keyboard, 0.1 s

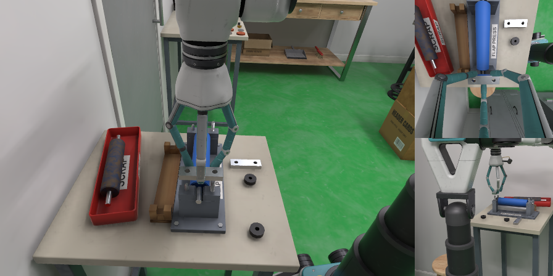R 1 334 346, 0 100 0, 86 0 -51, 33, tips 0 -25 200, 22 12 200, -17 10 201. Camera 468, 2 60 80, 100 -3 0

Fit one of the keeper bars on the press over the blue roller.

> x15
